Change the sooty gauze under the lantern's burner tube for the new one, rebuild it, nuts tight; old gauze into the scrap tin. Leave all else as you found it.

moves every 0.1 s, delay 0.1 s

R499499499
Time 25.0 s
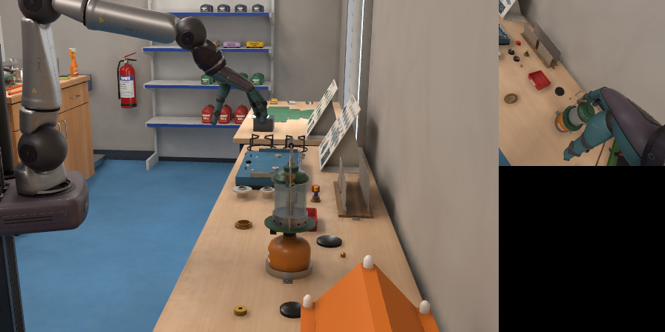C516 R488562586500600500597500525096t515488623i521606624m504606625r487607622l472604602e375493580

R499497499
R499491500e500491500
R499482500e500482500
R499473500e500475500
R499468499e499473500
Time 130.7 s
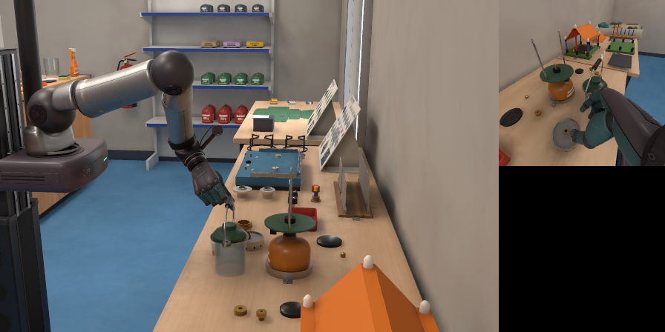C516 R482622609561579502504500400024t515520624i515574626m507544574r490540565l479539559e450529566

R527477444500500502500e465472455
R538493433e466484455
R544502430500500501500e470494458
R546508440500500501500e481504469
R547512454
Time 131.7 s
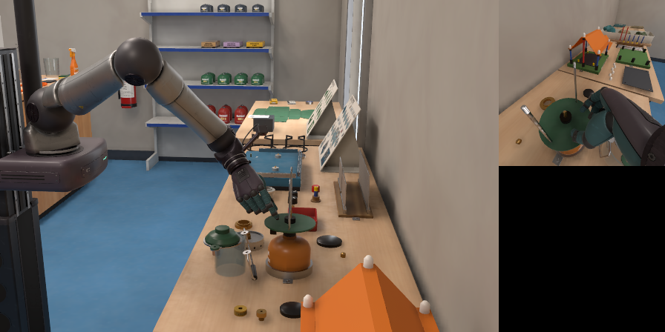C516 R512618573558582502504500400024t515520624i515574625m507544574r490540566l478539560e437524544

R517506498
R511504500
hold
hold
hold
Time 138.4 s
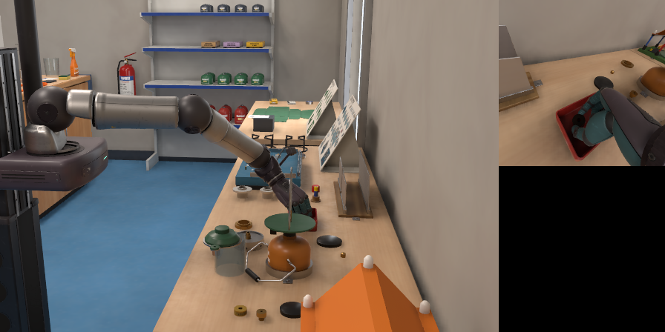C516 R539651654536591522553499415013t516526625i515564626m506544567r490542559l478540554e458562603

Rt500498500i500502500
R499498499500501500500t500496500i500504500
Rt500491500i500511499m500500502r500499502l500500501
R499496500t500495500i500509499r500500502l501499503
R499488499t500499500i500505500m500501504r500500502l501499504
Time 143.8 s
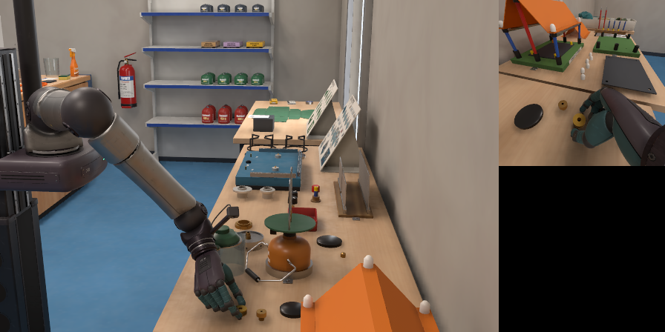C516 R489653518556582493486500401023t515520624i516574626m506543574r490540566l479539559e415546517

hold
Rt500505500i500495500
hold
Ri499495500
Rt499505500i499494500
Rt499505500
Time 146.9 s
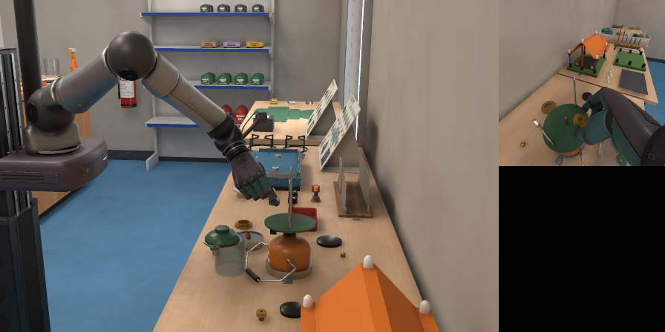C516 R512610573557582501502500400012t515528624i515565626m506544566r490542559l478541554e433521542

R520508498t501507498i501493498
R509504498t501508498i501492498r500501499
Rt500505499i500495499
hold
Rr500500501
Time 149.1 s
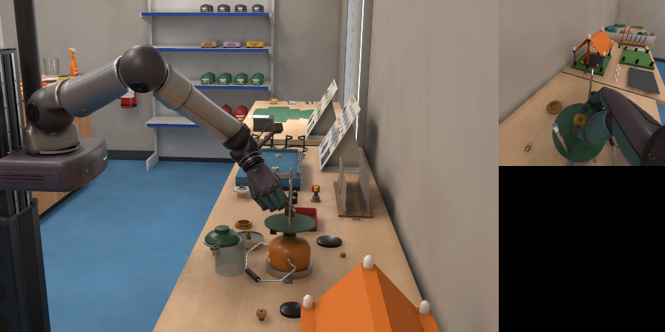C516 R520617572557582502503500400012t515528624i515566626m506544567r490542560l479540554e438527545

R499512500
R499507500
hold
hold
hold
R499500500500499500500t500503499i500497499
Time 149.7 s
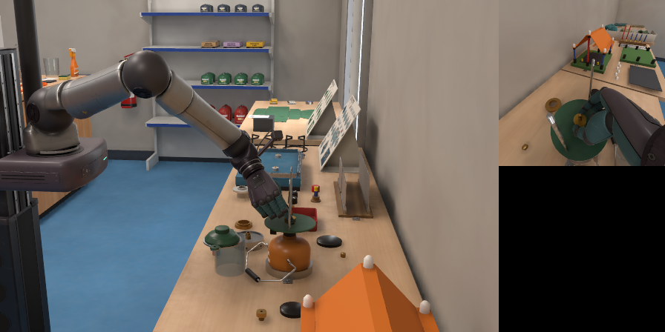C516 R520621572558582502502500400012t515528624i515566626m506544567r490542560l479540554e440530545

Rt500499500i500499500
Rt500498500i500502500
Rt500496500i500505500
R498499500500501500500t500492500i500510500m500500502r500499501l500500501
R496499500t500491500r500500502l500499502
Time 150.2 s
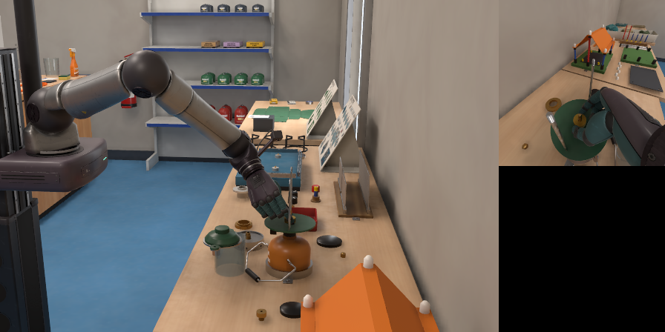C516 R520621572558582502503500400015t515526624i515567626m506544567r490542560l479540554e440530545

R489496501t500492500i500507499m500500502r500500502l500499504
R479492502t500499500m500499505r500500502
R465486503t500502500i500499500r500500502e487485491
R454483507t500503500i500497500r500500502l500500502e484481490
R449480517m500500501e487480496
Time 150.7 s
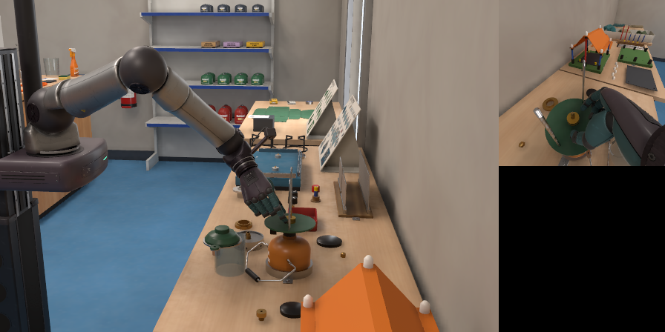C516 R514619573557582501503500400027t515519624i515577625m506543573r490541563l478539558e437527544

R450480532i500498500m500500501r500499501e496482507
R458483554500500499500r500499501e512491523
R466490570e527503539
R472511573500500498500r500499501e538520548
R474533565500499497500r500500501e541535551
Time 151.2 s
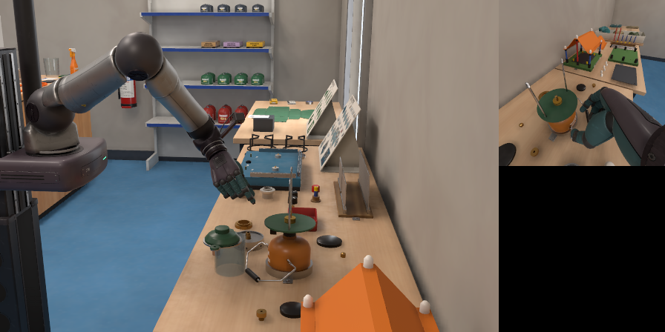C516 R495612589558581502502500400023t515520624i515573625m506543574r490541565l478539560e438521548

R478554549500499497500e539549547
R482563535500499497500e532555540
R488558520
R493544510
R497525503
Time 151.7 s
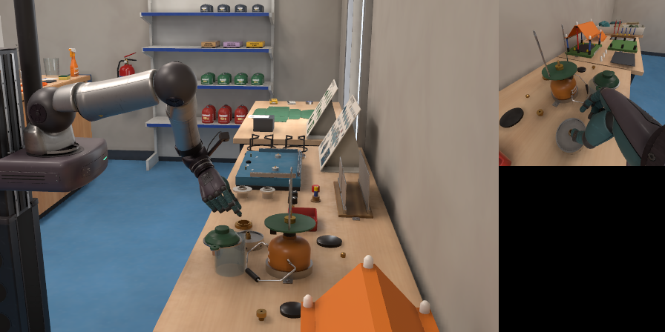C516 R487632610561579502503500400023t515520624i515573625m506543574r490540566l478539560e453540567

hold
hold
hold
hold
R505506499t500505500i500495500
R510513500
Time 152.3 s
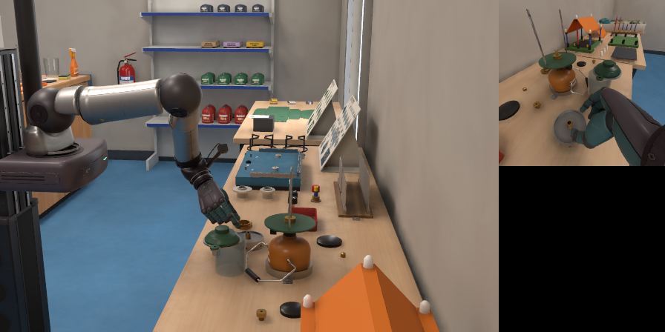C516 R486638611562579502503500400023t515520624i515573625m506543574r490540566l478539560e455545570

R513518500t500505500i500495500
R513518500
R512516500t500507499i501493499m500500498r500500497l501500498
R510514499t500502500i500498500m500501500r500500499l501500500
R507509500t500499500i500501500m500500501r500500501
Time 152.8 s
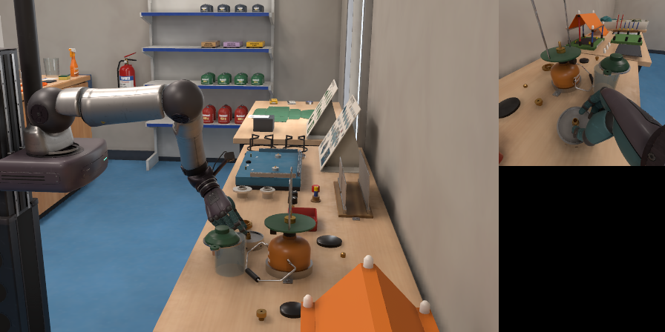C516 R492645611561579502503500400013t515527624i516566625m507543574r490540565l479539559e456549572

Rl500500501
hold
hold
Rt500505500i500496500
hold
Rt500505500i500496500
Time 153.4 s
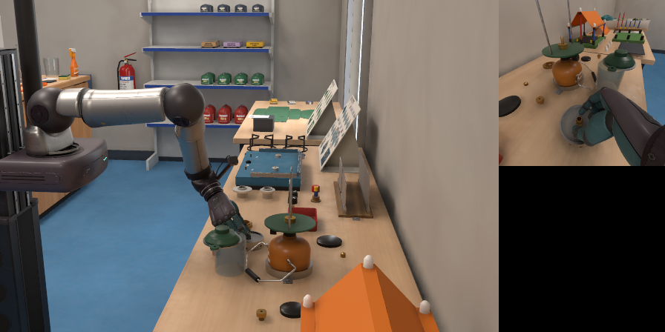C516 R494647611561579502504500400012t515527624i516566625m507543574r490540566l479539560e456551572

Rt500504500i500496500
Rt500504500i500496500
Ri500496500
Rt499504500i500496500
Rt500501499i500498499
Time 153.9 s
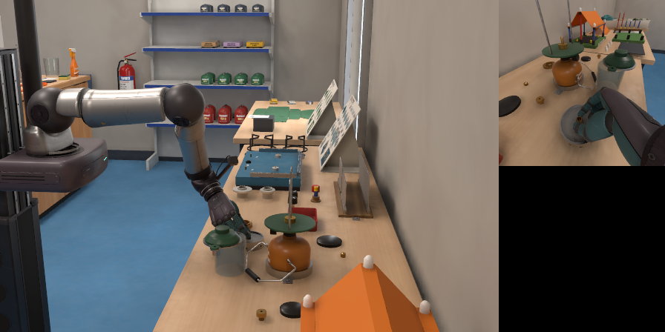C516 R494647611561579502504500400003t516534624i516560625m507543574r490540566l479539560e456551572

Rt500505498i501494498m500500498r500500498l500500498
Rt501506498m500500497r500500497
R499498499m500500497l501500497
R499489499t500505499i500497499m500500497r500500497
R499479499t500504499m500500497r500500497l500500498
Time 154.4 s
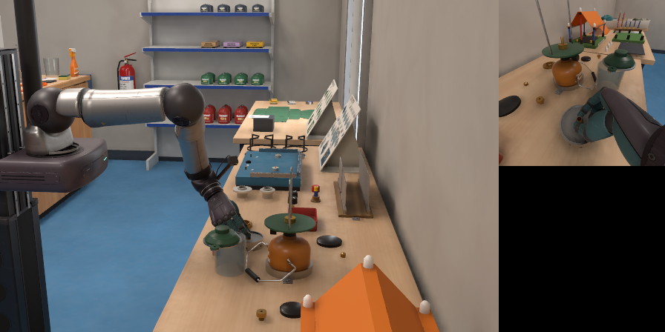C516 R494647611561579502504500400001t515535624i516558625m507543572r490540563l479539557e456551572

R499468500m500500497l500500498e496480492
R499460500m500500497r499501498l500501498e494475491
R499450502e492468490
R499440504t501505499i501495499e489461492
R499428506t501506498i501494498m500501499r500501499l500501499e485453492
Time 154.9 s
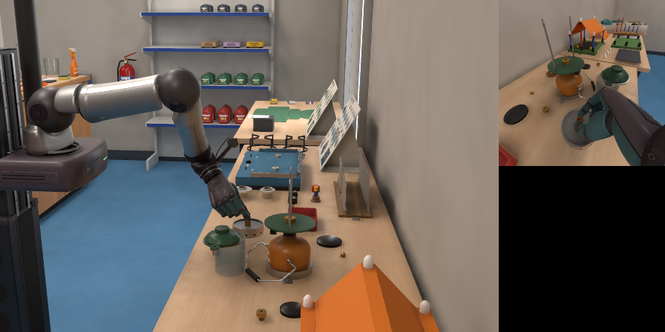C516 R493632611561579502503500400001t515535624i516559625m507544567r490541560l479540554e454542569

R498422506t501507498i501493498m500501498r500501498l500501498e481450491
R497421498t501508497i501492497m500500497r500501498e476450485
R496428486t501509497i501491497m500500497r500501498l500500498
R494446464t502510497i502490497r500501498
R492466444l500501499e458468453
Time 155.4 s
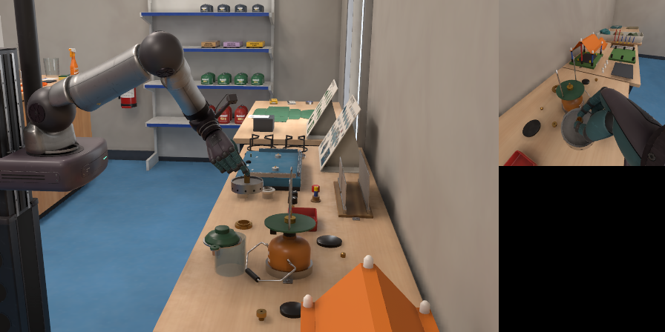C516 R493600610561579502504500400000t515536624i516558625m507544564r490542557l478541552e445521563

R490487428e454479446
R491500423m500501499e453487446
R500508430
R513509442500501499500
R530508462
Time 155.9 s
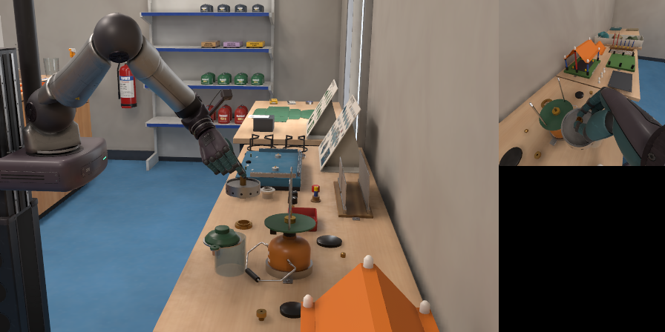C516 R491597582561579502504500400001t516536624i516558625m507545563r490543557l478542551e426511542

R544506478
R552504489e516517503
R553503493e519519506
R548505495e520520507
R540508496e519519507
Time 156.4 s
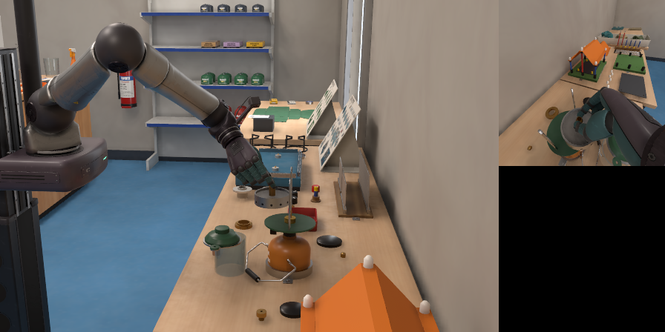C516 R510599573562579502503500400001t516536624i516558625m507546563r490543557l478542551e428516540

R526514498
R513517499
R503513500
hold
hold
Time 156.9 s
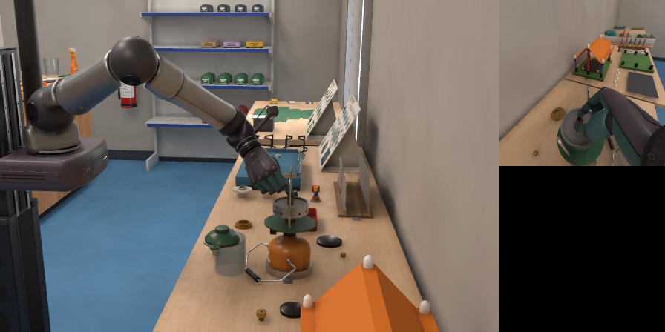C516 R520605572562579502503500400001t516536624i516558625m507546563r490543557l478542551e434523542

hold
R499499500
hold
hold
R500499500500500501500
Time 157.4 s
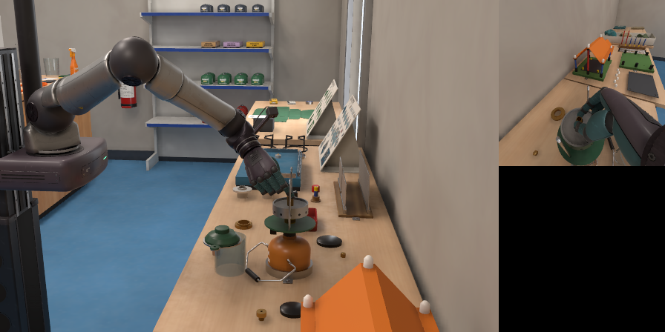C516 R519605572562578502503500400001t516536624i516558625m507546563r490543557l478542551e434523542

R500500501499500502500
R500502501
R499504501
R499506500
R499507500
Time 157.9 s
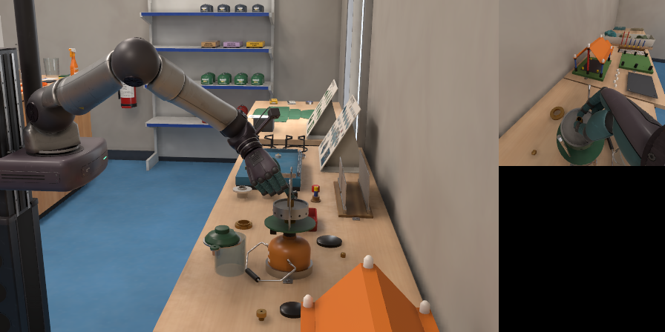C516 R520606572561580501503499400001t516536624i516558625m507546563r490543557l478542551e435524542

R499509500
R499511500
R499511500
R499509500
R498506500
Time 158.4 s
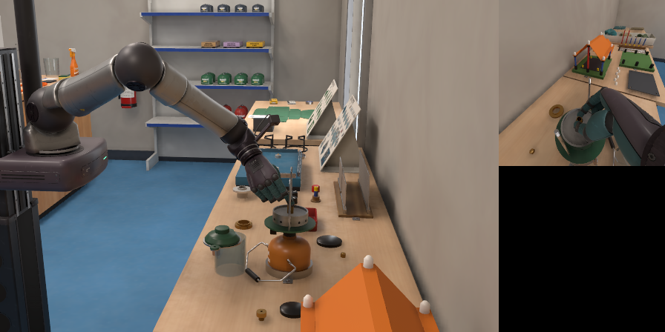C516 R520611572561580501503499400001t516536624i516558625m507546563r490543557l478542551e436526543

Rt503510497r500500499
hold
hold
hold
R500500499500499500500t500505499i500495499
Rt499500500i499500500
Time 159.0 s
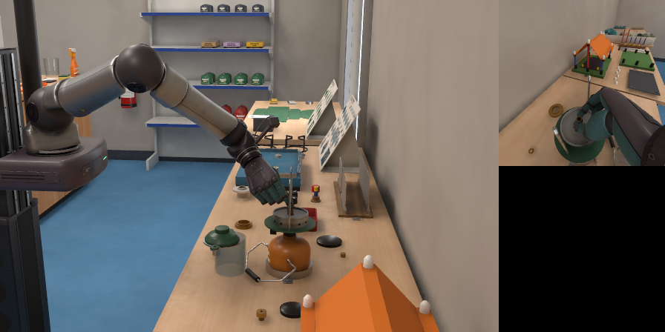C516 R520612572561580501503499400001t517536624i517558625m507546563r490543556l478542551e437527543

Rt500498500i500502500
R499500500t500496500i500504500
R498500500t500490500i500511500m500500502r500499502l500499501
R496498500500501500500t499487500i499513500m500498507r500497503l501498505
R490495501t499492500i499508500m500499504r500498506l500499503
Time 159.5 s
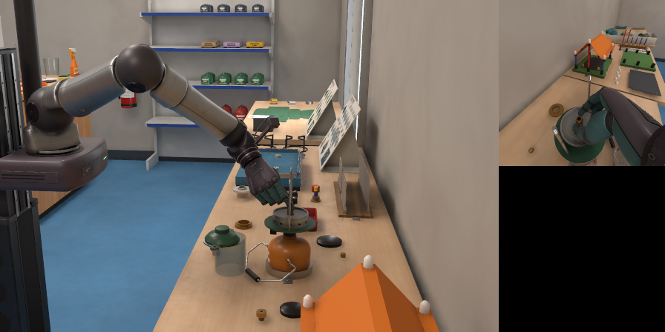C516 R520612572560580501504499400013t516528624i516566626m507545564r490542557l478541552e437527543

R482492502m499500506r500499504l501498503
R470489503m499500506l501498503e487488491
R459486504r500500502
R449481507m500500502r500500502
R442479511m500500501r500500502l500500502
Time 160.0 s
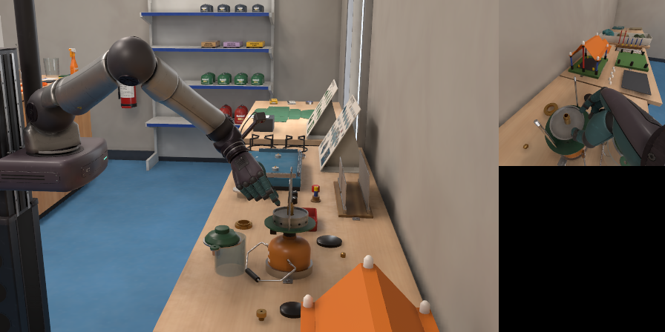C516 R509608573561580501503499400021t515522624i515572626m506544573r490540563l479538557e433523541

R436476518500500499500r500500502e480474497
R431477524m500500501r500500502e484477501
R434488527501500498500l500501501e495487505
R441505527r500500501e510500511
R452532525e530523516
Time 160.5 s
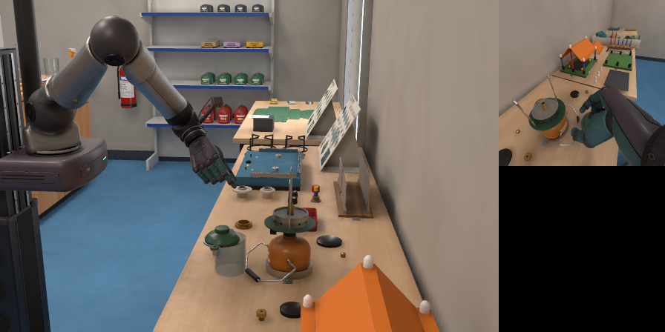C516 R482600582562578501503500400021t515522624i515572626m506544574r490540566l478539559e425513540

R462554522500500499500e546545522
R469570520e553563527
R473576519500499498500e551570533
R477575516e544561542
R481569512e534553541
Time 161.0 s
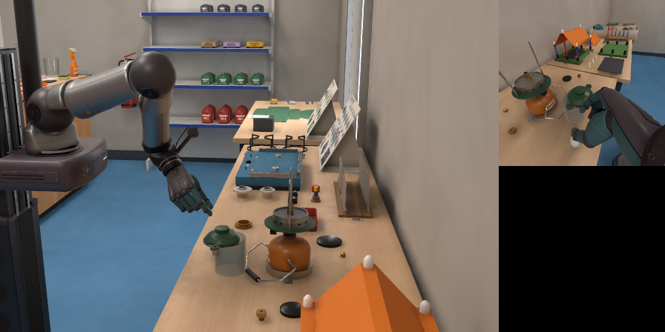C516 R467625591564577502503500400021t515522624i515572626m506544574r490540566l478539560e443531549

R488554507
R494539503
R498521501
R499509500
hold
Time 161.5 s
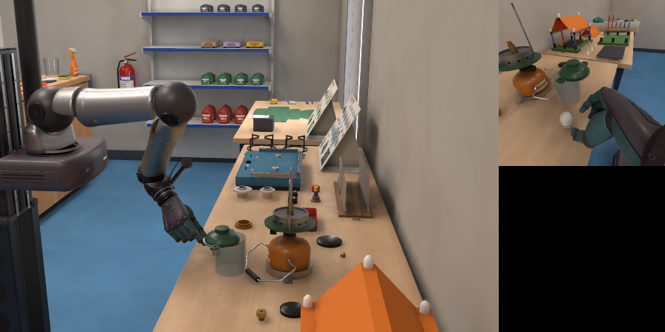C516 R464645594564577502504500400021t515522624i515572626m506544574r490540566l478539560e452549561

hold
hold
R506506500
R512512501
R516517502
R516518502
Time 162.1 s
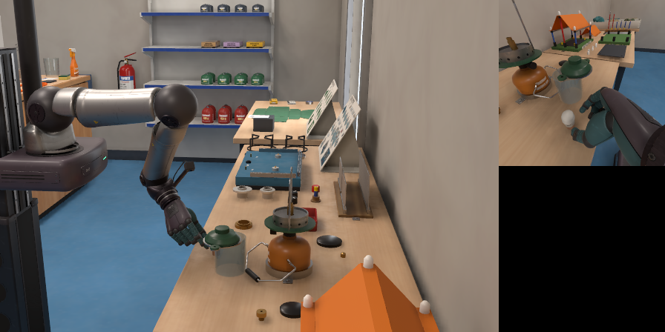C516 R466647594564577502504500400021t515522624i515572626m506544574r490540566l478539560e453550562

R514517502
R511514501
R507509500
hold
hold
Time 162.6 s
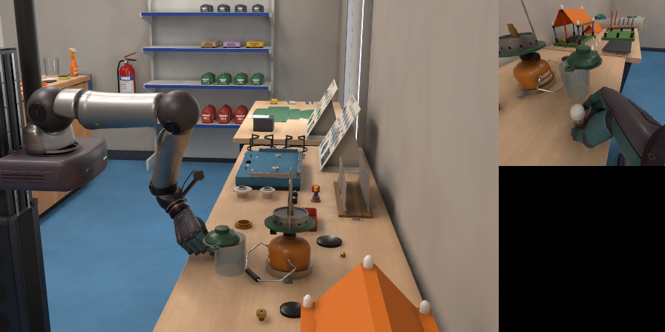C516 R472653595564577502504500400020t516522624i515572626m506544574r490540566l478539560e454554564

hold
Rt499504500i500495500
hold
Rt499504500i500494500
Rt499504500i500494500
Rt499504500i500494500
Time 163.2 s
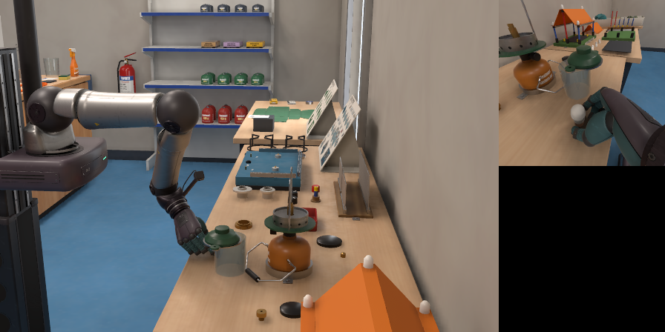C516 R472654595564577502504500400016t516525624i516568626m506544574r490540566l478539560e454554564

Rt499504500i500493500
Rt499505500i500493499
Rt499505500i500492499
Rt499502499i500495499
Rt499506498i501492498m500500499r500500499l501500499
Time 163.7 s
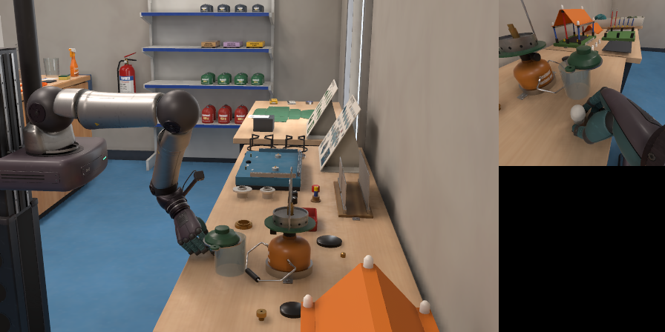C516 R472653595564577502504500400009t516529625i515562626m506544574r490540566l478539560e454554564

Rt500510497i502488496m500500497r500500497l501500497
Rt500513496i502487495
R499495500i502487496m500500497r500500497l501500497
R499485500t500512497m500500497r500500497
R500473500t501510498i502489497m500500497r500500497l500500498
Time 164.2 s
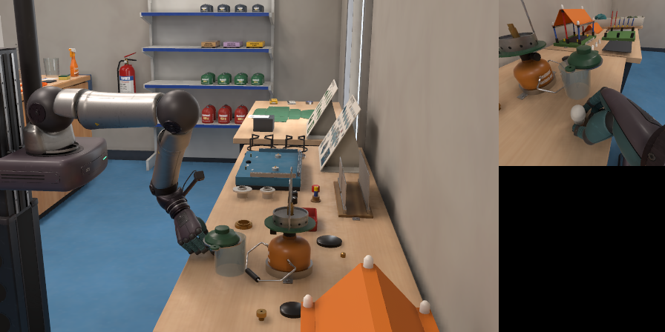C516 R472653595564577502504500400008t516529624i516560626m506544571r490540563l479539557e454554564

R500462501t501507499i501492498m500500497r500500497l500500498e494470492
R502450503i501494498m500500497r500501498e490462489
R505436506t501507498l500501499e485452489
R507426508r499502500e480443489
R508420509t501508498i501492498e475438490
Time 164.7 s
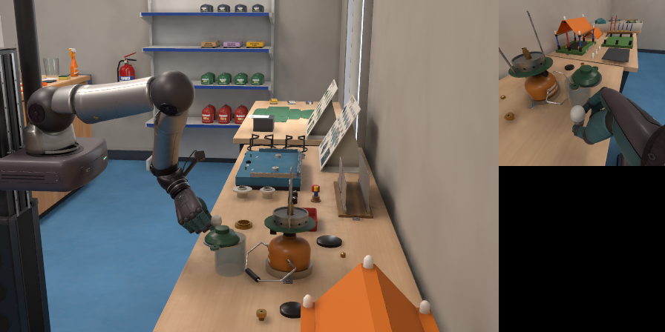C516 R473636596564577502504500400008t515529625i516560626m506544567r491540559l479540554e450540560

R512422504t501509498i501491497m500500499r500501499l500501499e469439487
R518429495500500499500t501510498i501490497m500500498r500501498e464445482
R529446479t501511497i501489496m500501498r500501498l500501498
R539467462t502513496i502488496m500501498r500501498
R547486450
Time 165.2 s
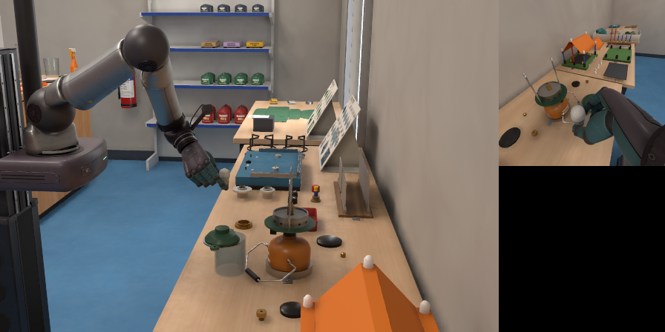C516 R480605596564577502503500400008t515529624i516560626m506545565r490542558l478541552e437515553

R551499445t501509498i501491498m500500499e477500470
R552505451t500510498i501490497e488508477
R552507464t501511497i502488496e500514486
R552506478t501513497i502487496e509516496
R552506487500501499500
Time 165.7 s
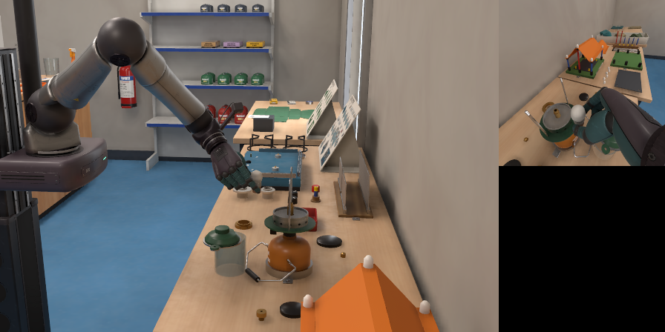C516 R501603576564577502503500400008t516529624i515560626m506545563r490543556l478542551e428514542

R545508493l500500499
R533511497t501512497
R519511498
Rt501510497i502489496m500500499
R502503499t500507498i501492497l501500501
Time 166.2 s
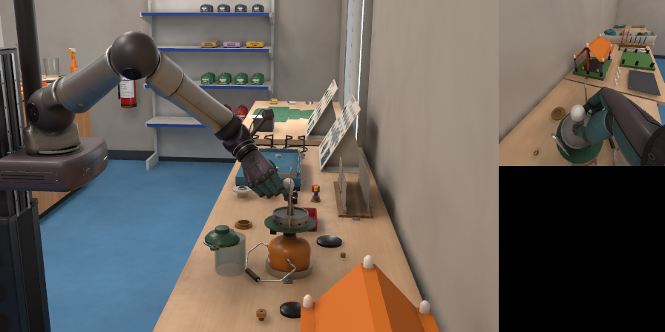C516 R519607572564576502503500400008t516530624i515560626m506545563r490543556l478542551e434521544

Rt501506498i501494498m500499501r500500501
Rm500499503r500499502l501499502
hold
Rm500500502r500499502l500499502
R499499500500500501500
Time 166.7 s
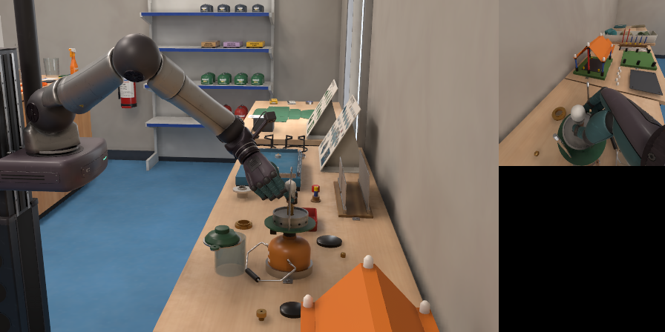C516 R520608572565576502503500400008t516529624i516560626m507544565r490542558l479541552e435522545

R501499500501500505500
R503498499501500509500
R504499499502500513500
R504501499502499514500
R502502500
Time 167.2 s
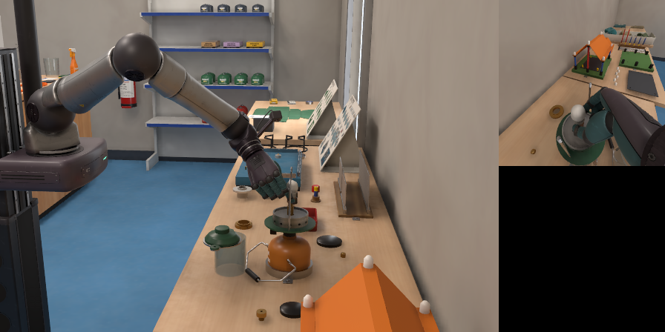C516 R520608572558582502502501400008t516529624i516560626m507544566r490542559l478540554e435521545

R500503500
R498502500
R496502500499500498500
R495501500499501496500
R494501500499501493500
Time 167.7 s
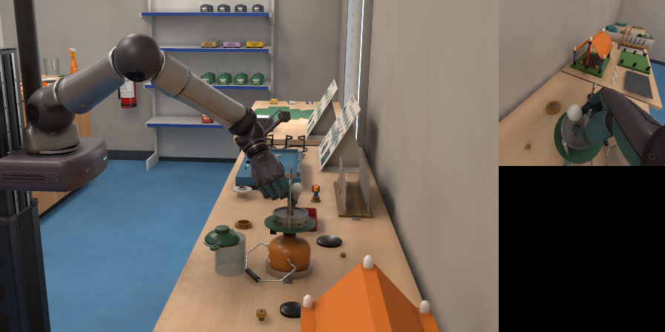C516 R521609572551586504503503400008t516529624i516560626m507544566r490542559l478540554e436522545

R495502500499500491500t500507499m500500501
R496503500499500490500
R497504500499500490500
R498503501500500492500e502507497
R499501501500500495500
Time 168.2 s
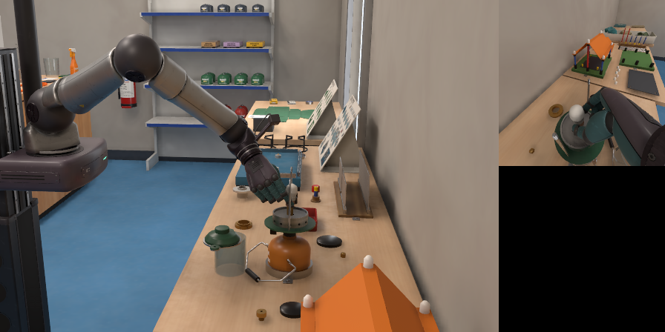C516 R519610572561579502503501400008t516529625i516560626m507544567r490542559l478540554e436522545

R499500500
hold
hold
hold
Re502488513
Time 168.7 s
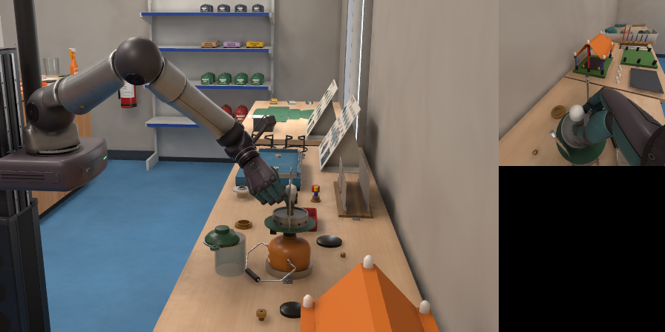C516 R520611572564576502503500400008t516529625i516560626m507544567r490542559l478540554e436523544

Re502475525
Re503467536
Re503467540
Re502470542
Re502473543
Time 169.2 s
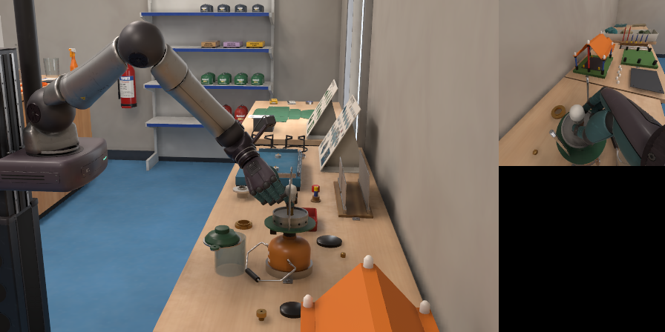C516 R519611572565576502503500400008t516529625i516561626m507544567r490542559l478540554e437514554

Re501477543
Re501480543
Re501483543
Rt499506498e500486543
Rt499503499i500497499e500490534
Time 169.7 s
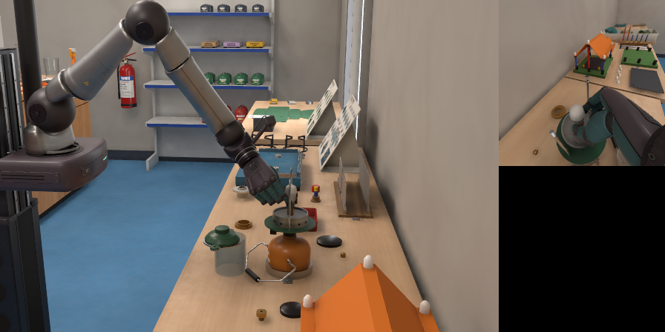C516 R519611572565576502503500400008t516529625i516561626m507544567r490542559l478540554e437504572

R499499499500499500500t500499500i500501500
Rt501498500i500502500
R499499498500500500500t501496500i500504500
Rt500489500i500513499m500500502r500500502l500500502
R498499500t499480500i500522499m500499504r500500503
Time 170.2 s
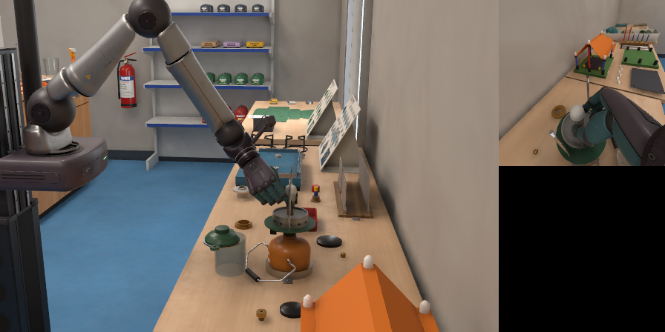C516 R520611572564576503504501400012t517527624i516563626m507544567r490542559l478540554e437501581

R493497501t499485500m500499505r500500503
R485494501t499492500i500509500m500500505l500500502
R473490502r500500502
R462487503l500500502
R453483500500499499500r500500502
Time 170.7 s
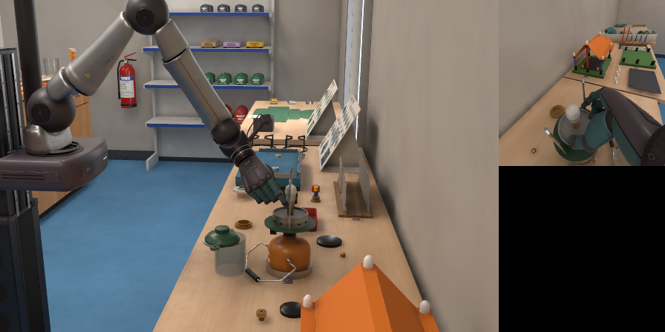C516 R516609572564576502503500400040t515509625i515584625m507544573r490542563l478540557e435498581

R448480494501496498500
R451479481503492495500r500499501l501500501
R458480467505487493500
R465482458507484491500r500499501
R470488457508482491500l500499501
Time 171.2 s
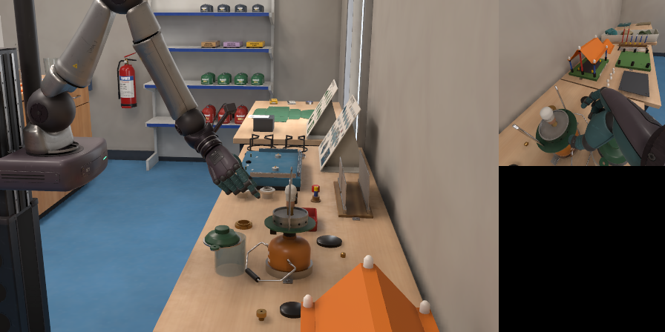C516 R496601568568573510511502401040t515509625i515584625m507544574r490541565l479540559e420486578

R474494462508481491500
R477499466508481491500
R479505470508479490500
R481513474508478489500
R483520477509477487500
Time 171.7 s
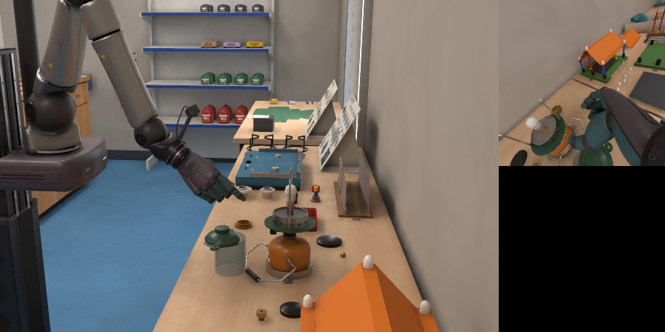C516 R486599553571561536538510408040t515509625i515584625m507544574r490540566l478539560e405485556

R485528481510475486500e467558416
R487534484510474485500e471567424
R488540485510473484500e488571439
R487546487511471484500e501577451
R486550488512469484500
